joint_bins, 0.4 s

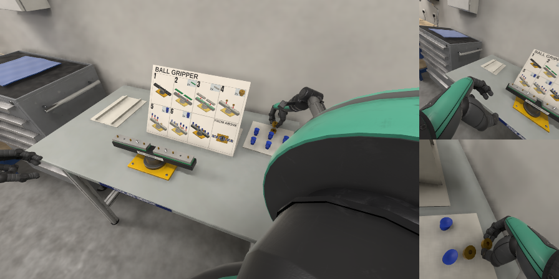R joints 5 48 38 55 52 -61 -33, 349 -737 41, -1 1 -100, 93 -36 -2, 19, tips 15 29 124, 24 63 125, 6 63 125, -9 41 58, -21 41 53. L joints 35 13 -6 78 61 -73 11, 588 93 183, -15 -75 -64, -98 20 0, 40, tips 15 -19 124, 24 -75 125, 7 -74 125, -10 -40 66, -22 -39 59. Torso joints 367. Base. Head -42 43. Camera 73 -56 568, 53 -49 -70, -67 -74 2

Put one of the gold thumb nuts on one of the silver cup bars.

96 126 158 191 135 87 146 11 127 128 128 128 128 128 128 128 128 127 129 128 128 129 127 128 128 128 128 128 128 128 107 128 128 128 128 128 128 128 128 128 128 128 128 128 128 128 128 128 128 128 128 128
